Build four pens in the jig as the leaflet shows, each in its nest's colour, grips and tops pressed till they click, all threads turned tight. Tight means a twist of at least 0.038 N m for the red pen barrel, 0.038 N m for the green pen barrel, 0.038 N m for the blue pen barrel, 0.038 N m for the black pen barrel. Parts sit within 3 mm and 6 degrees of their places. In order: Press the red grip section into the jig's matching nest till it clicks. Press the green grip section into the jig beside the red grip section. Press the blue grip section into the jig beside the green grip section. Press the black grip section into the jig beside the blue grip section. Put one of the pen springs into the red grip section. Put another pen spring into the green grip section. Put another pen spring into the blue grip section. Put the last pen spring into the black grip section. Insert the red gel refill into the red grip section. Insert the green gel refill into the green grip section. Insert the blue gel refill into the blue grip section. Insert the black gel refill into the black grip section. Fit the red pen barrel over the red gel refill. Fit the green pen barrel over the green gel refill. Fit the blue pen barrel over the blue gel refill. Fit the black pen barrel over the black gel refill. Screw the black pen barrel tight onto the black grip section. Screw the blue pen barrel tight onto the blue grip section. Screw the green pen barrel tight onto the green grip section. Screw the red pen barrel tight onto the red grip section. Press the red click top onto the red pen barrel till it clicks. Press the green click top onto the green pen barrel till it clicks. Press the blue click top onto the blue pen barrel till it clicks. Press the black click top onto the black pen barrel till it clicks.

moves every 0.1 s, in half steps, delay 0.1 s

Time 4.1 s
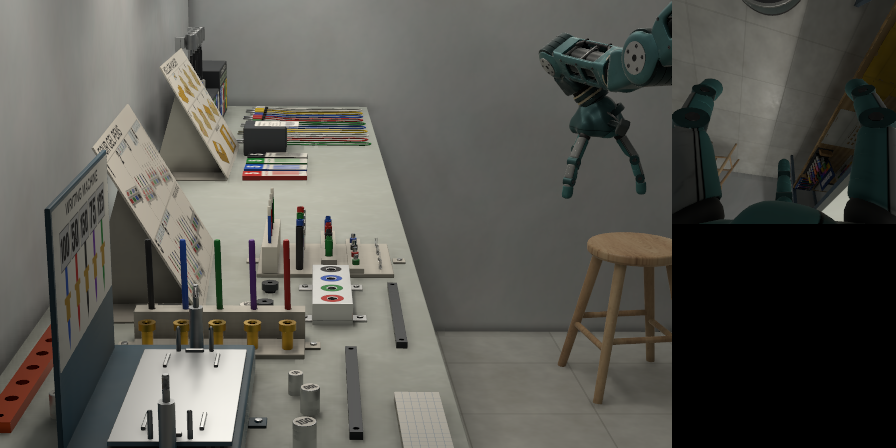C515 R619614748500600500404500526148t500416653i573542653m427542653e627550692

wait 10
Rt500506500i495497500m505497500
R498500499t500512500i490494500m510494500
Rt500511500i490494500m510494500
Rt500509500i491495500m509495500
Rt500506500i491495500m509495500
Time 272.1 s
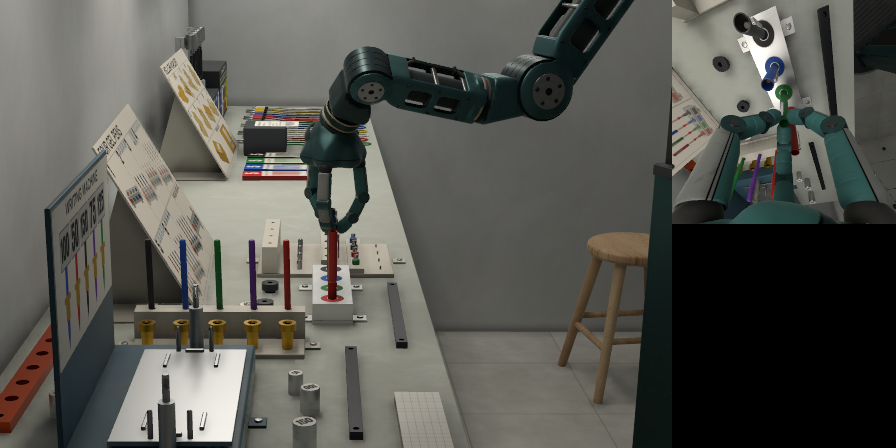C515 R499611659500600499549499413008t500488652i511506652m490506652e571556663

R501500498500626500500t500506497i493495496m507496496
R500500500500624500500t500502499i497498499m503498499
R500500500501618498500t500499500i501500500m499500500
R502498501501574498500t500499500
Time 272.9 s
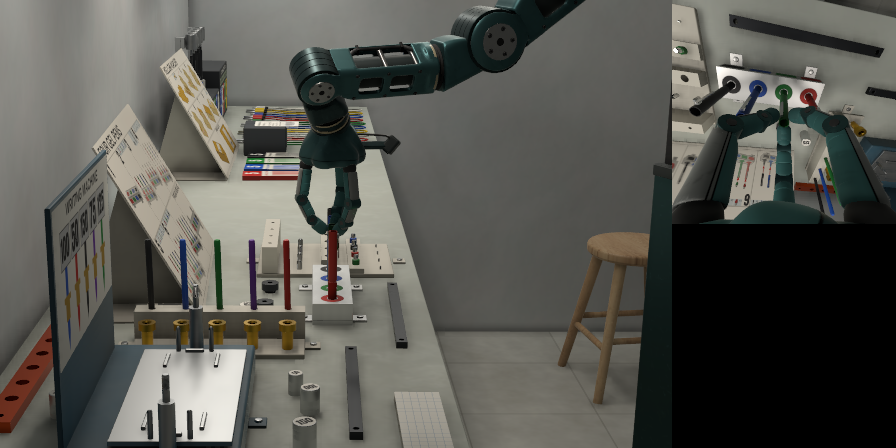C515 R499611659500600500481500402015t500484653i514508653m487508652e558544660

R502500501499392502500
R501500502499392502500m498501500
R501500502502394501500t500502500i499499500m501500500
R499500502502420501500t500506500i495497500m504498500
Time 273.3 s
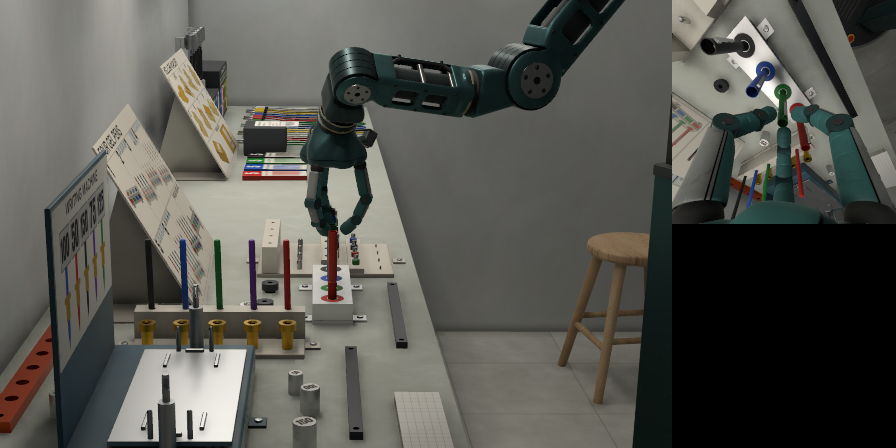C515 R499610659500600500555500416021t500481653i516509653m484509652e571557664

R499500502500458500500
R500500500500486500500t500506500i495497500m504498500
Rt500501500i500500499m504497500
Rm502499500
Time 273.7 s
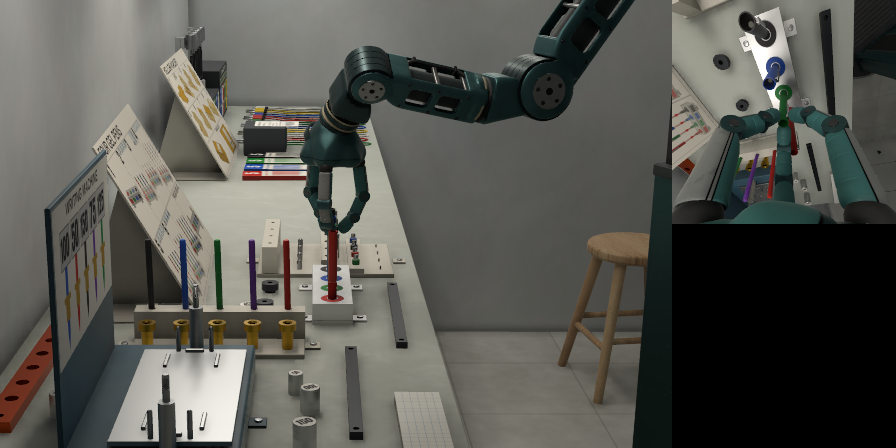C515 R499610659500600500570500429012t500486653i514508654m488507653e574559665

Rt500505498i493496497m504498498
Rt500508496i489494495m506496496
R500500500500524500500t500509495i488493494m508495494
R500500500500560500500t500509496m509495495
R498500499500592500500
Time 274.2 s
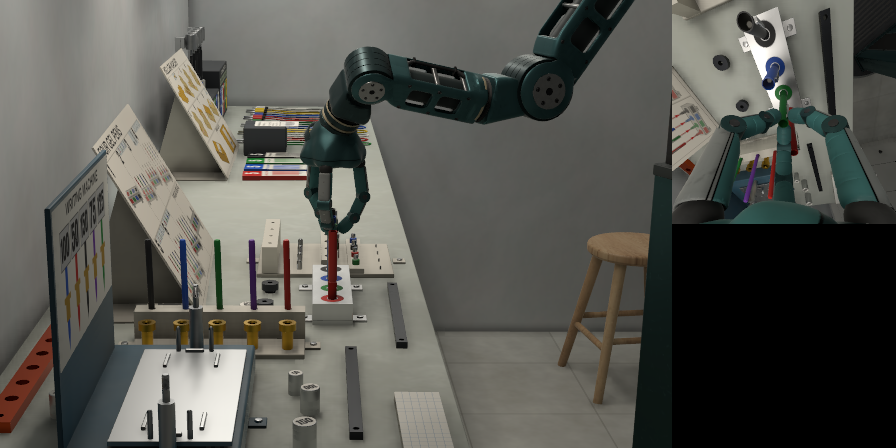C515 R499610659500600500561500421010t500487653i513507653m489506652e572557664

R498500499500612500500
R500500500500622500500t500510495i489493494m508495495
R500500500500624500500t500511494i489493494m509495494
R499498502500602500500t500510495i491494495m508495495
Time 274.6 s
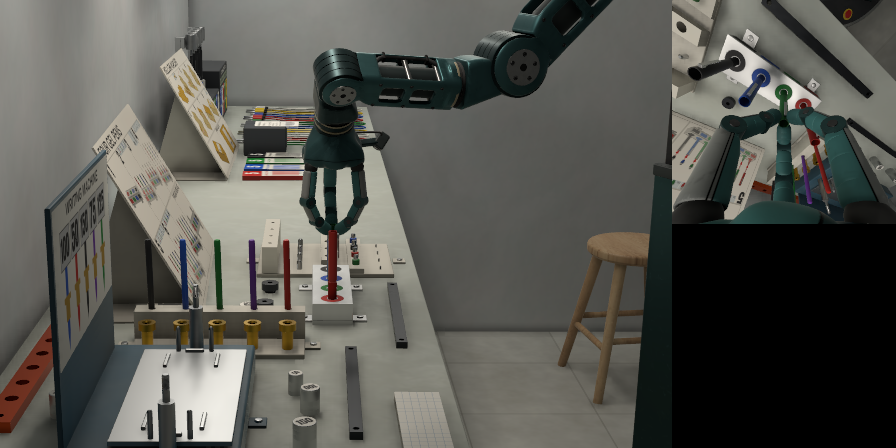C515 R499611659500600500498500400008t500487653i511506652m490506652e562548661

R499498502500568500500t500509496i493495496m507496496
R502498501500534500500i492494496m507495496
R502498501500514500500t500510495i490493494m509494495
Ri487492493m510494494
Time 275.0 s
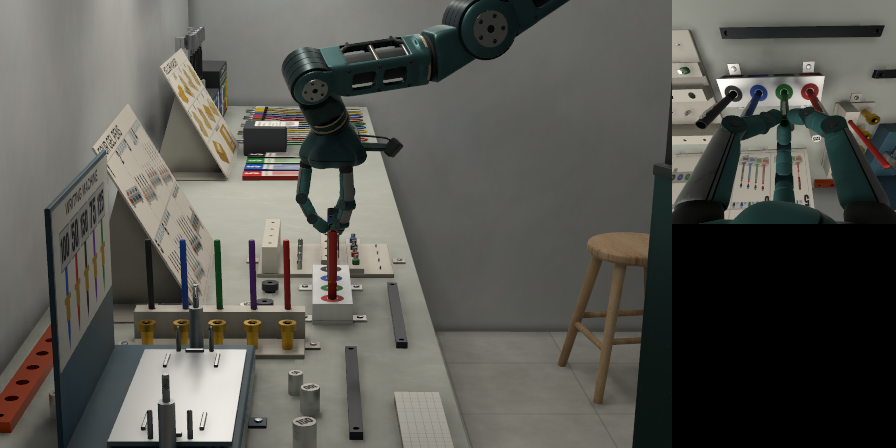C515 R499611659500600500446500416008t500489652i512507652m490506651e551536660

Rt500510495i486491492m511493494
Rt500509495i488492493m510494494
Rt500504498i494496497m504497498
Rt500499500i501500500m499500500
Rt500499500m499501500
Rt500498500i502501500m499501500
Rt500498500i502501500m498501500
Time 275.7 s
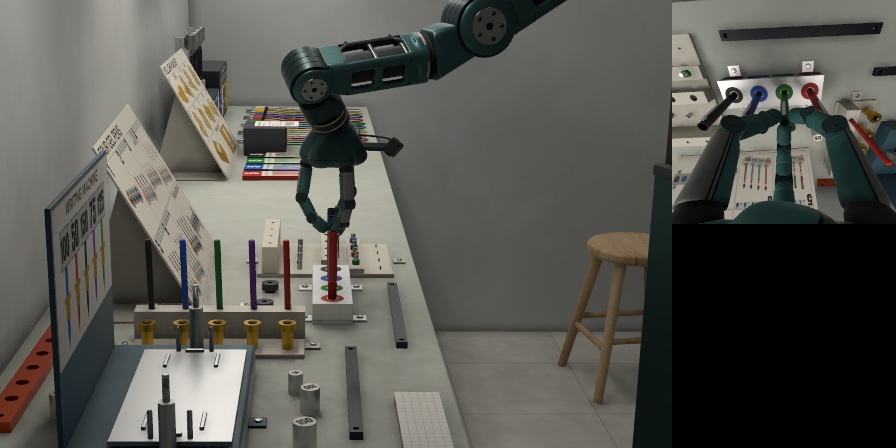C515 R499610659500600500446500416011t500487653i513507653m488507652e551535660

Rt500497500i503502500m497502500
Rt500495500i503502500m495503500
Rm497502501
hold
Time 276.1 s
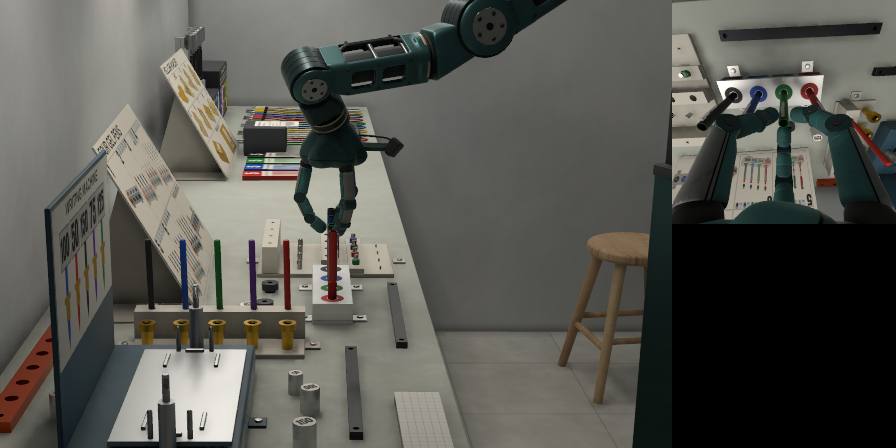C515 R499610659500600500446500416019t500483653i516509653m485509652e551535660

hold
R500494500500490500500
R500484500500476500500m499500500
R501474498500444500500
R501466496500410500500
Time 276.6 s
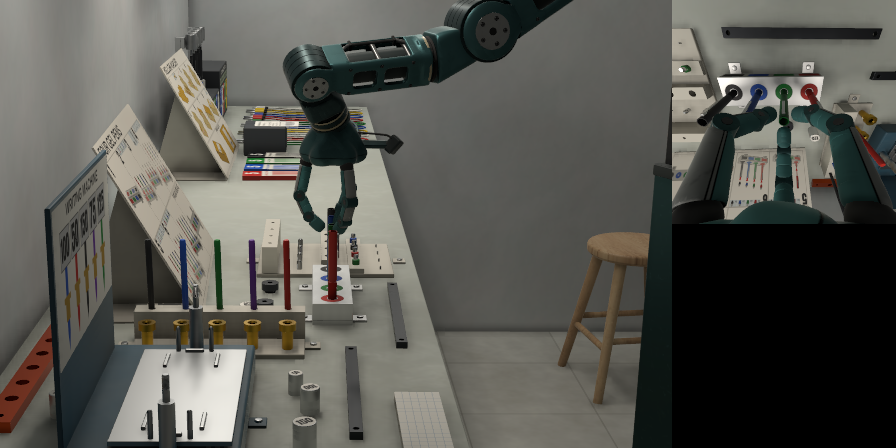C515 R499608659500600500456500410022t500481653i517510653m484509653e555541660

R503474480500390500500
R504486462500382500500
R503496449502382501500
R502502447502384501500
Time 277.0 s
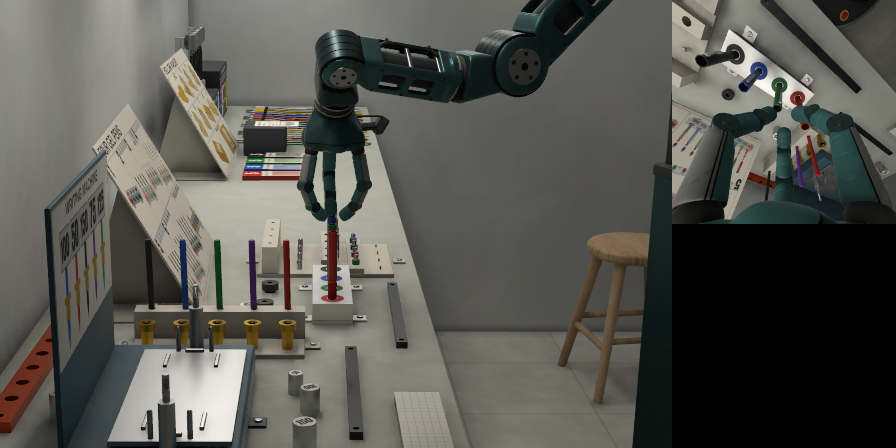C515 R499604654500600499532499405022t500481653i517510653m483510653e568553659

R501512459500382500500
R501526480500382500500
R502532494499384502500
R502528501498384501500t500501500i499499500m501499500
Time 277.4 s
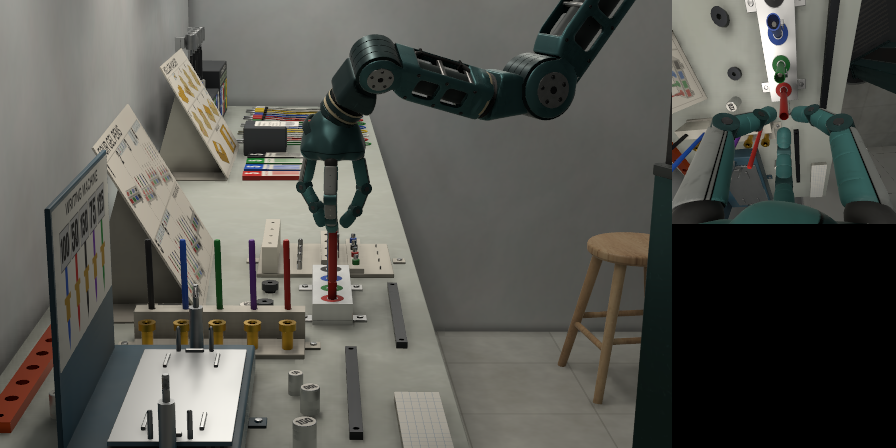C515 R499607647501600501592500461022t500481653i517510653m483510653e577560663

R499518502498414501500t500505500i495497500m505497500
R498508501498456501500t500505500
R500502500498486499500t500505500i495497500m505497500
Rt500505500i495497500m505497500
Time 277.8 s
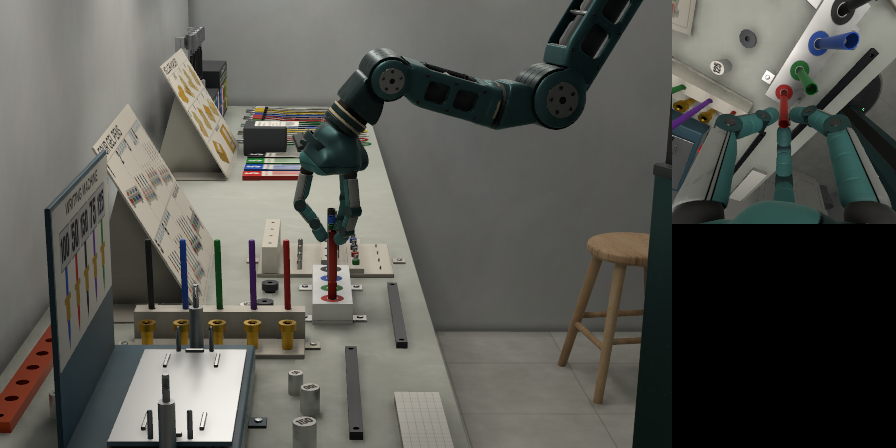C515 R499610647499600500599501510013t500486653i513507653m487507653e579562667

Rt500505500i495497500m505497500
R501502502500500500500t500502499i497498498m503498498
Rt500505497i492496495m507496495
Rt500507495i490494493m510495493
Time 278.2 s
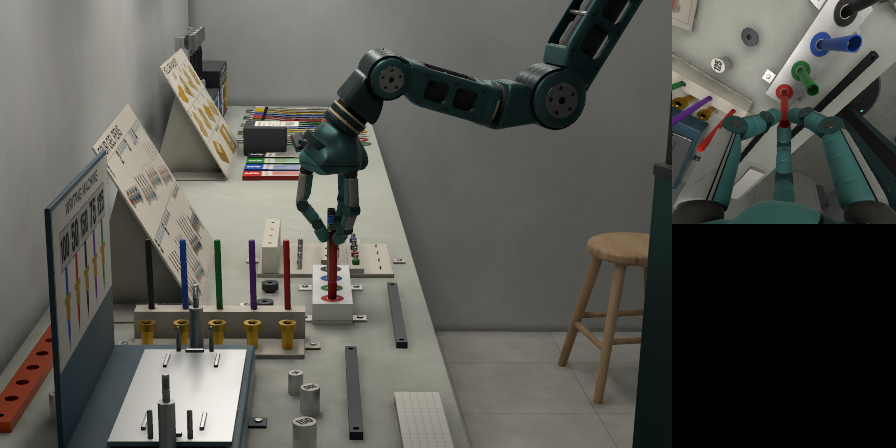C515 R499610647499600500599501511009t500487653i511506653m489506653e580563667

R500500500501516498500t500506497i493496496m507496496
R500500500501540498500
R501500498500572500500
R502500501500602500500
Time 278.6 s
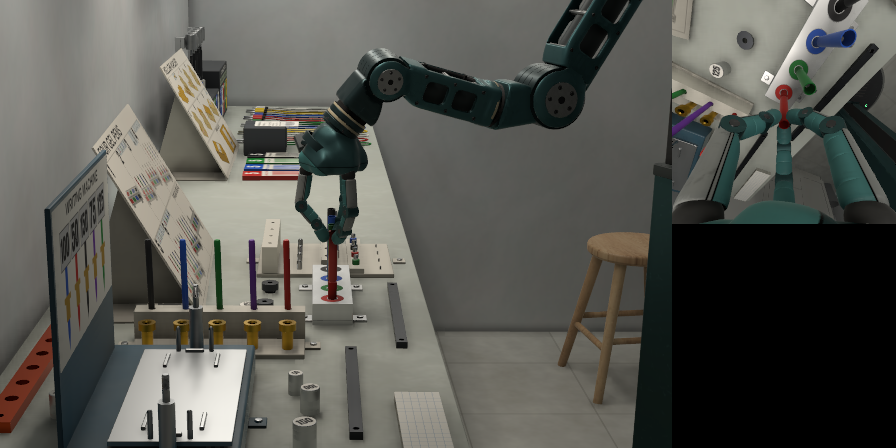C515 R499610647500600500600500492008t500488652i511506653m489506652e578561665

R502500501500620500500t500506497i492495496m508496496
R501500498500624500500t500507496i491495495m509495495
R499500498500626500500t500508496
R498500499500626500500t500507497
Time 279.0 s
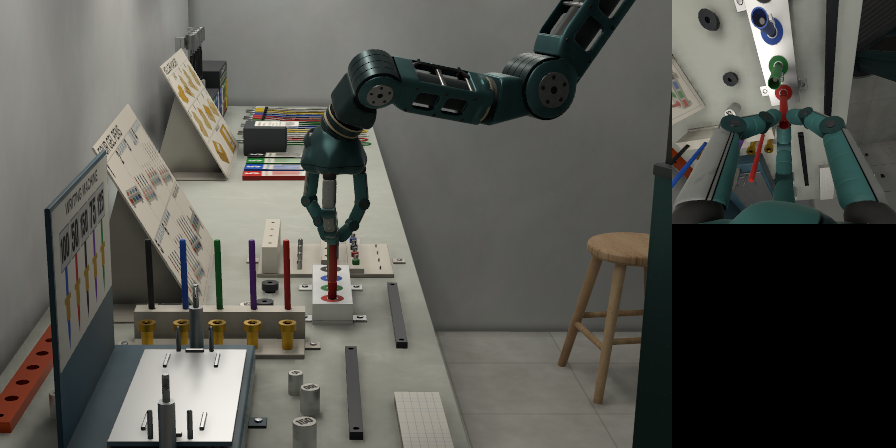C515 R499611647500600499570499428008t500488652i510506652m489506652e572557659

R500498500502616499500t500503499i496498498m504498498
R500498500501600498500t500499500i501500500m499500500
R500500500500586500500t500499500
R500500500500540500500t500498500i501501500m499501500
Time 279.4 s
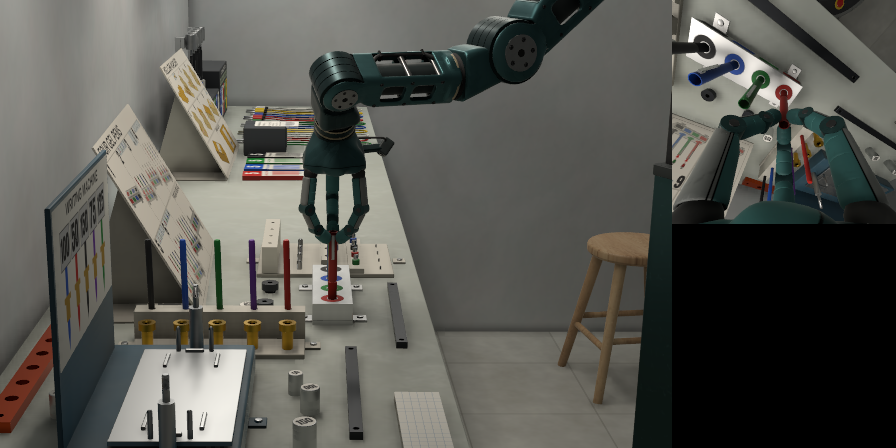C515 R499610647500600500487500401010t500486653i512507653m488507653e556538653

R502498501500486500500t500498500i502501500m498501500
R500500500500430500500t500496500i503502500m496502500
R502502501500396500500t500496500i504502500m496503500
R502500501500380500500
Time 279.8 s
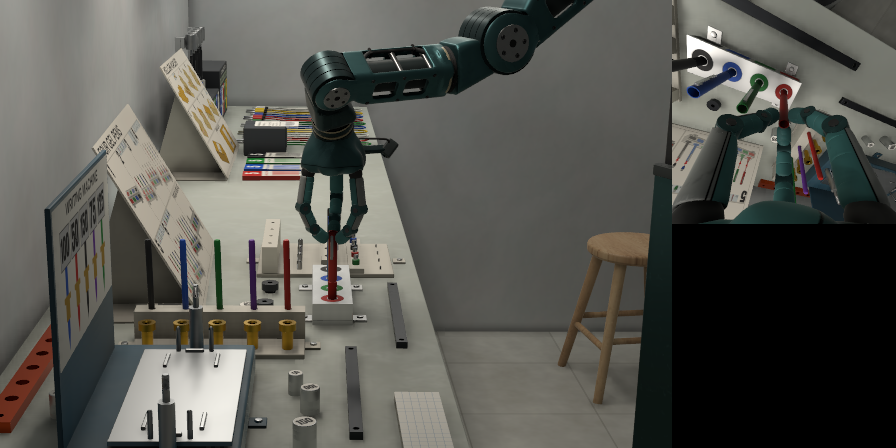C515 R499610647500600500507500400016t500483653i514508653m486508653e563547655

R502500501500376500500
R502500501500374500500
R501500502499374502500
R501500504499378502500
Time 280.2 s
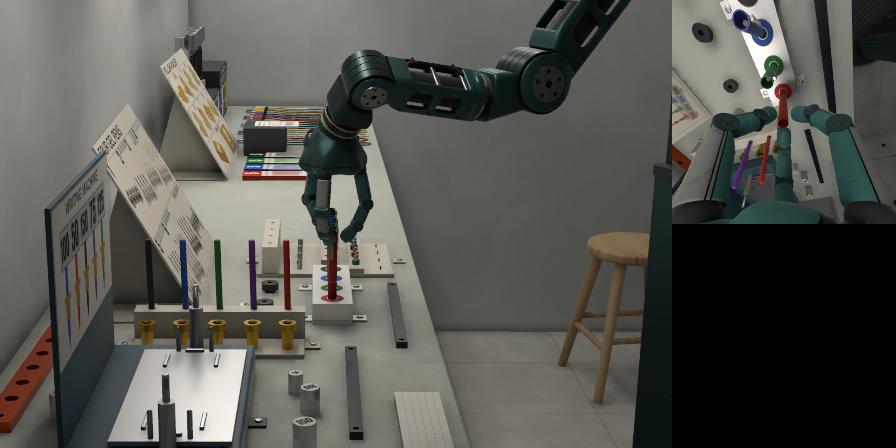C515 R499610646501600500582499442021t500481653i516509653m483510653e575559661

R501500502499382502500t500502500i498499500m502499500
R499500502501416502500t500505500i495497500m505497500
R498500501501458502500t500505500
R499500502500504500500t500505500i495497500m505497500
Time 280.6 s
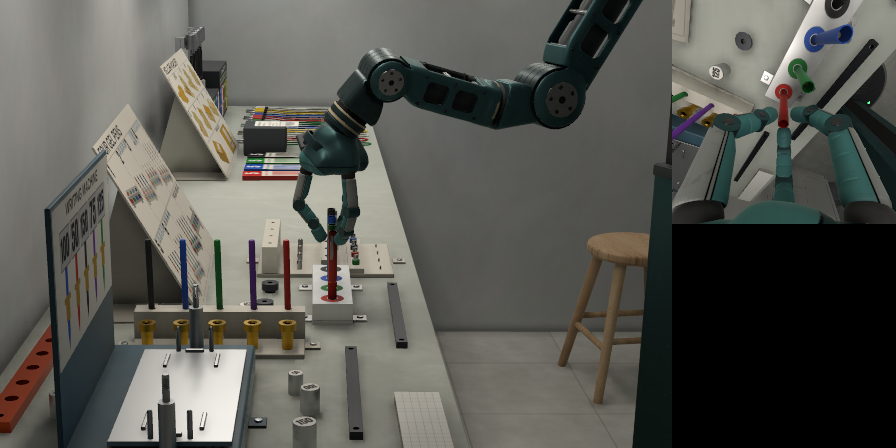C515 R499610647500600500600500505018t500483653i515509653m485509653e579562666

R500500500498540499500t500505500i494497500m505497500
R502500499500576500500t500501500m501500500
R502502501501604498500t500503498i496498497m504498497
R500502500501620498500t500506496i492495494m508495495
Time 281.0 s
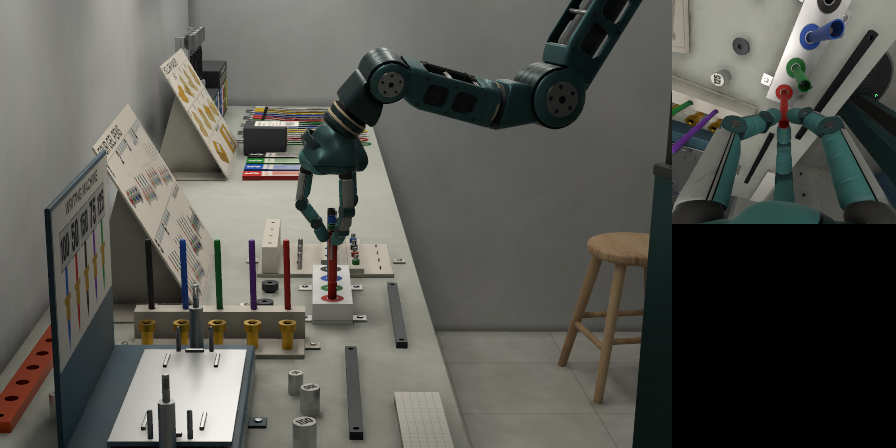C515 R499610647500600500598500482010t500487654i511506654m488507654e578562665

R499500498500626500500t500509495i490494493m511493493
R499500498502626501500m510494494
R498500499500624500500t500507497i492495496m509495496
R500498500500612500500t500503499i497498498m503498499
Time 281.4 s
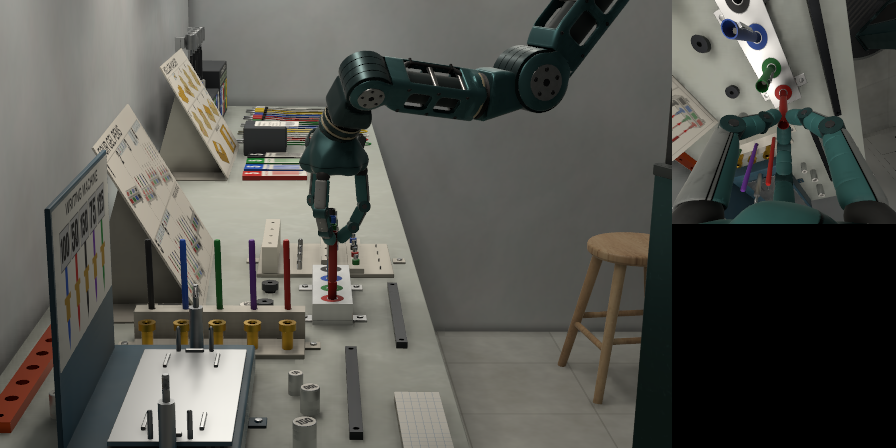C515 R499611647500600500550499413008t500487652i510506652m489506652e569553657

R499498502500598500500t500499500i501500500m499500500
R499498502500584500500t500499500m499501500
R499498502501538498500t500498500i501501500m498501500
R500500500501484498500t500498500i502501500m498501500
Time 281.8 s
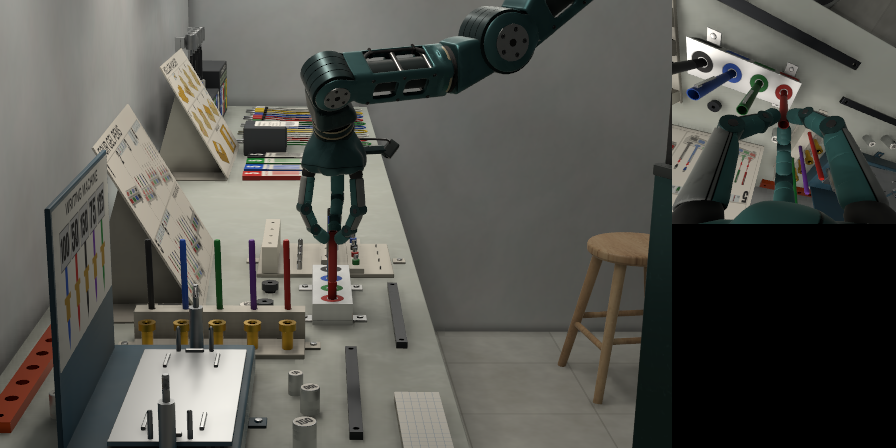C515 R499610647500600500475500403012t500486653i511507653m487507653e555537653

R501502498500430500500t500496500i504502500m496502500
R502500499499396502500t500496500i505503499
R504500501499378502500
R503500503500376500500i502501500
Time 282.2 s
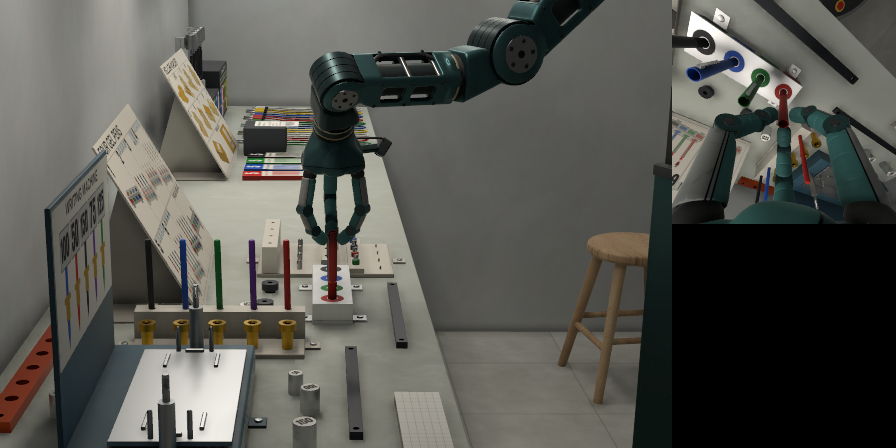C515 R499610646500600499528499404020t500481653i516509652m484509653e567551656

R501500502502376501500
R499500502501376502500
R499500502499376502500
R501500502500382500500t500502500i498499500m502499500
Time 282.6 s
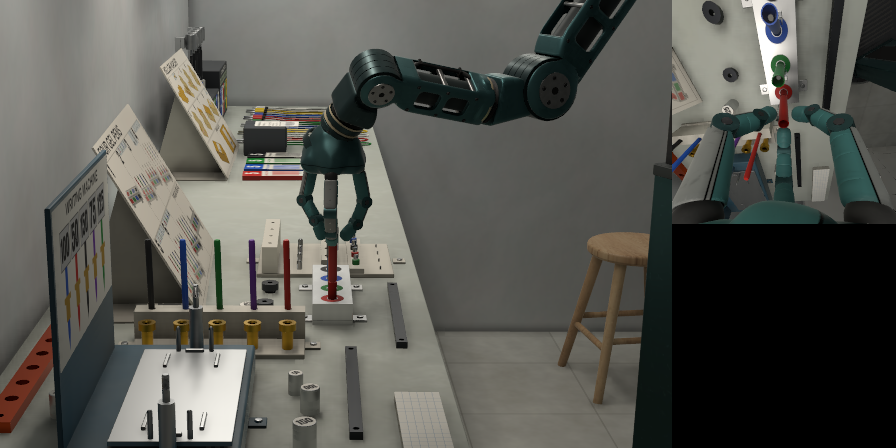C515 R499610647500600500592500461022t500481653i517510653m484510653e578561663

R499500502499416502500t500505500i495497500m505497500
R499500502499458502500t500505500
R500500500500486500500t500506500i495497500m505497500
Rt500501500i495497500m505497500
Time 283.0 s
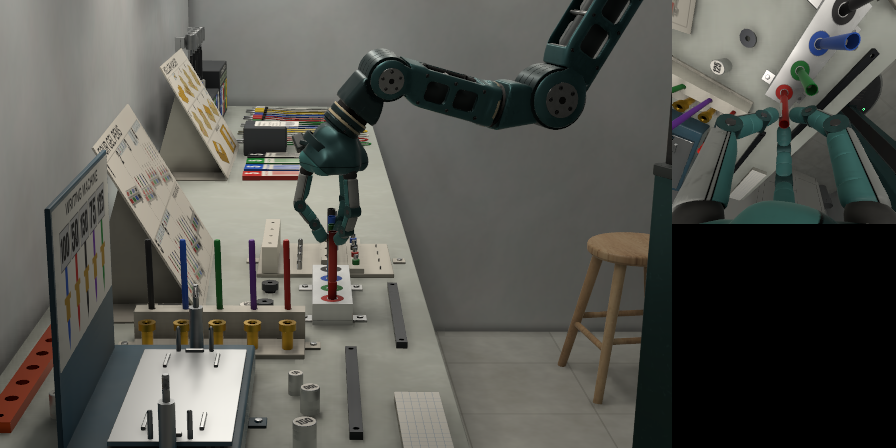C515 R499610647499600500600501510014t500484653i513508653m487508653e579562667

Rt500502499i499499499m502499499
Rt500505497i495497496m505497496
R499500502500502500500t500509496i491495494m509495494
R500500500500518500500t500509496i489494494m510494494
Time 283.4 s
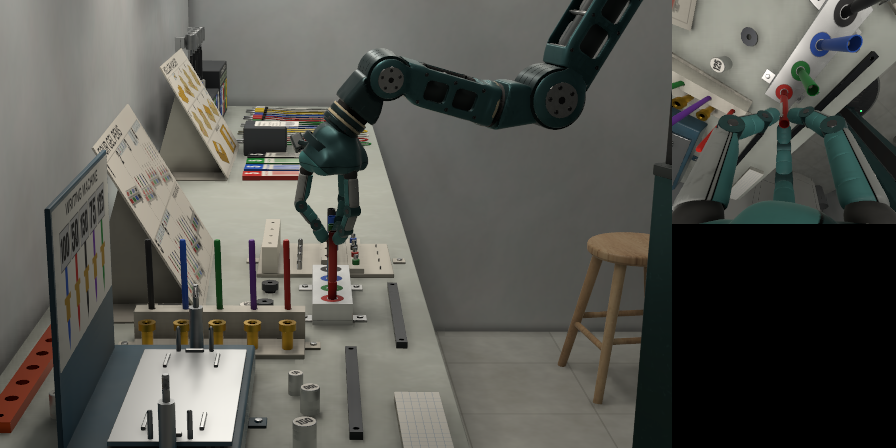C515 R499610647500600500599500511011t500486653i512507653m489506653e579562667

R500500500500542500500
R502500501500576500500
R502500501500604500500
R502500499500620500500
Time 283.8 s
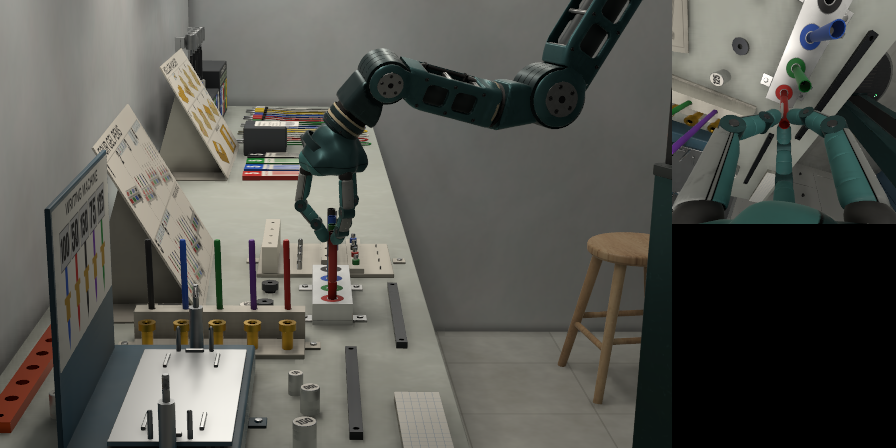C515 R499611647500600500596500473008t500487652i511506652m490506652e577560663

R501500498500624500500
R501500498501626498500
R500498500501624498500t500506497i492495496m508496496
R500498500502614501500t500502499i497498498m503498498
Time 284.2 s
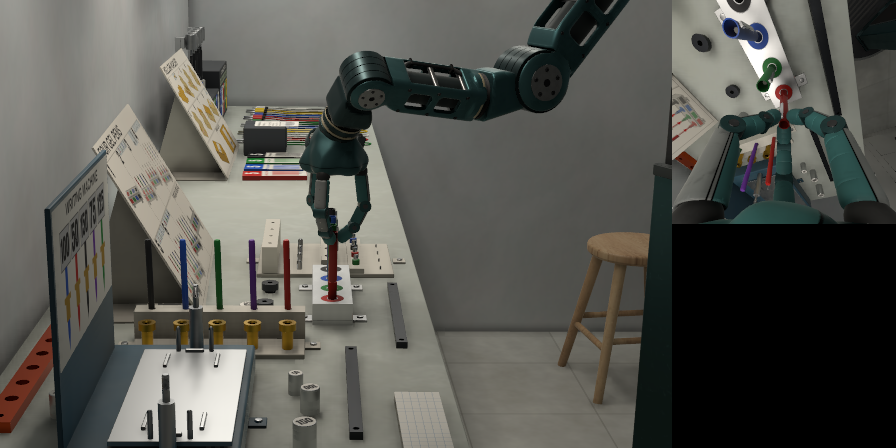C515 R499611647500600499550499413008t500487652i511506652m490506652e569553657

R500498500502600501500t500499500i501500500m499500500
R500498500500582500500t500499500
R502498501500536500500t500498500i501501500m499501500
R502500501500480500500t500498500i502501500m498501500
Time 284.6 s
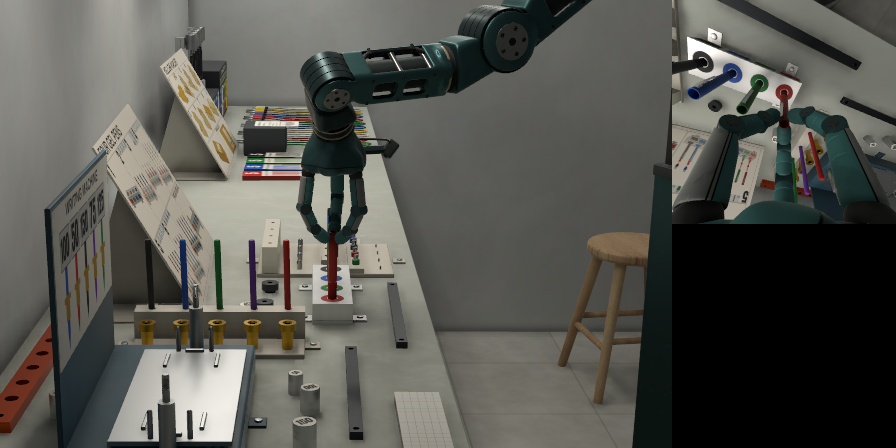C515 R499610647500600500476500403012t500485653i512507652m488507652e555537653

R502502499498426499500t500496500i504502500m496503500
R502500501498394499500
R501500502500380500500m497502500
R501500502502376501500t500499500m498501500
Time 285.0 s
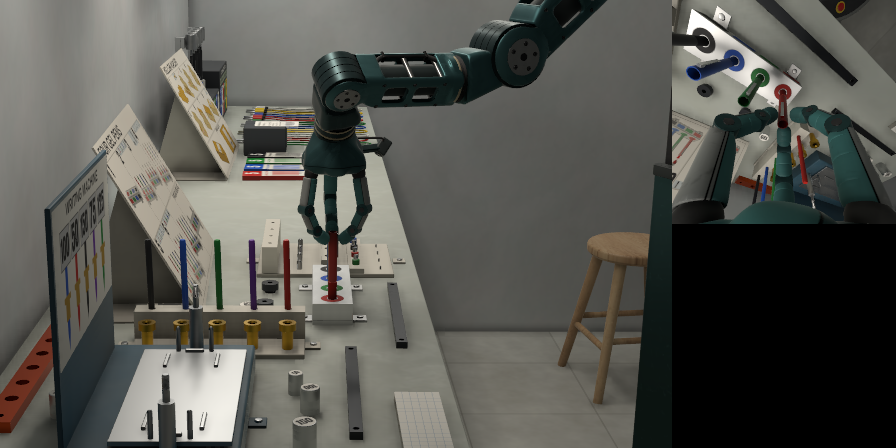C515 R499610646500600499530499405020t500482653i516509652m485509652e567551656

R502500501502374501500
R501500502499374502500
R501500502499376502500
R499500502499384502500t500503500i498499500m502499500
